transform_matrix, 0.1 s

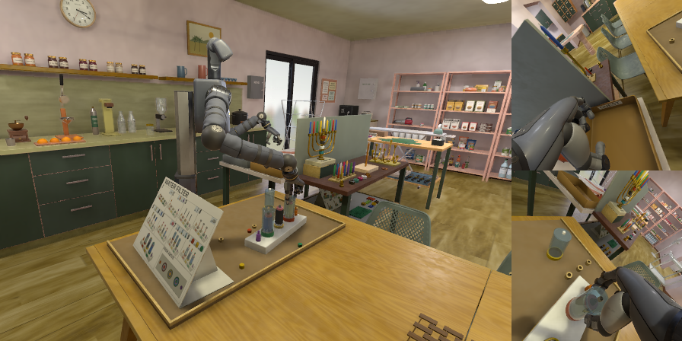R 389 -423 906, -1 -1 -100, 58 81 -1, 44, tips 14 17 124, 25 76 125, 7 77 125, -10 40 60, -21 39 54. L 460 320 1018, 0 0 -100, -86 51 0, 28, tips 16 -17 107, 16 -77 108, 6 -44 74, -10 -40 66, -21 -39 59. Base. Camera 55 -1550 1361, 14 95 -27, 99 -14 3
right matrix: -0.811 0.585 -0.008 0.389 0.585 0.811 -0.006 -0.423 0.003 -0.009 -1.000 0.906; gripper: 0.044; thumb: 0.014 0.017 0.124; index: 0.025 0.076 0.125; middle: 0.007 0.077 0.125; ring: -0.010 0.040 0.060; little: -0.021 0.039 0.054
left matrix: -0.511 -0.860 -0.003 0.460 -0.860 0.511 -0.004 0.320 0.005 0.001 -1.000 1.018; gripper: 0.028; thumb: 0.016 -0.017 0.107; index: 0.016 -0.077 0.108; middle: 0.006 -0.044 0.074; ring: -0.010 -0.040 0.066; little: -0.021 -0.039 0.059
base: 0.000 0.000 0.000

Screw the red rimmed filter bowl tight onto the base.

right matrix: -0.557 0.830 -0.004 0.389 0.830 0.557 -0.001 -0.422 0.001 -0.004 -1.000 0.905; gripper: 0.029; thumb: 0.019 0.054 0.112; index: 0.022 0.057 0.121; middle: 0.006 0.057 0.119; ring: -0.010 0.041 0.058; little: -0.021 0.040 0.053
left matrix: -0.511 -0.860 -0.003 0.460 -0.860 0.511 -0.003 0.320 0.004 0.001 -1.000 1.018; thumb: 0.016 -0.017 0.106; index: 0.016 -0.076 0.107; ring: -0.010 -0.041 0.066
